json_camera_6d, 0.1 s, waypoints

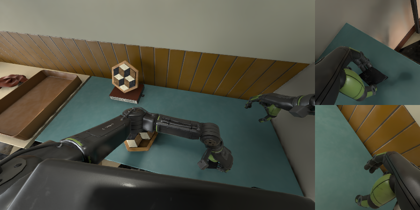R 443 34 476, 0 59 81, -23 -78 58, 61, tips 15 9 124, 24 84 126, 7 85 125, -10 40 66, -21 39 59. L 266 275 498, -1 58 81, -84 -45 31, 35, tips 15 -22 124, 24 -71 125, 6 -71 125, -10 -40 63, -21 -39 57. Base. Head 7 54. Camera 624, 0 -58 -81
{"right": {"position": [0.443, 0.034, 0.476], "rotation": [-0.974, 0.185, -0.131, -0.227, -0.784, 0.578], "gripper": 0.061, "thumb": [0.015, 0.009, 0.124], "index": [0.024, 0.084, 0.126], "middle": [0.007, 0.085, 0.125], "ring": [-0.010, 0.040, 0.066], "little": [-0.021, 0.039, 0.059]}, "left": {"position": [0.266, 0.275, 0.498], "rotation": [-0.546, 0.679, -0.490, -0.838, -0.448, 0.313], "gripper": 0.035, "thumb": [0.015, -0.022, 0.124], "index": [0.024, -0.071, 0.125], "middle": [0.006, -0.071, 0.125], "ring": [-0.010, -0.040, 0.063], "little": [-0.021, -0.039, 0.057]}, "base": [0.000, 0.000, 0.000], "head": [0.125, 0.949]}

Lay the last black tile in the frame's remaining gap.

{"right": {"position": [0.443, 0.034, 0.476], "rotation": [-0.973, 0.187, -0.134, -0.230, -0.783, 0.578], "gripper": 0.061, "thumb": [0.015, 0.009, 0.125], "index": [0.024, 0.085, 0.126], "middle": [0.007, 0.085, 0.126], "ring": [-0.010, 0.040, 0.066], "little": [-0.021, 0.039, 0.059]}, "left": {"position": [0.220, 0.256, 0.496], "rotation": [-0.542, 0.681, -0.492, -0.841, -0.442, 0.312], "gripper": 0.020, "thumb": [0.016, -0.032, 0.122], "index": [0.023, -0.064, 0.125], "middle": [0.007, -0.065, 0.124], "ring": [-0.010, -0.040, 0.060], "little": [-0.020, -0.040, 0.055]}, "base": [0.000, 0.000, 0.000], "head": [0.125, 0.966]}
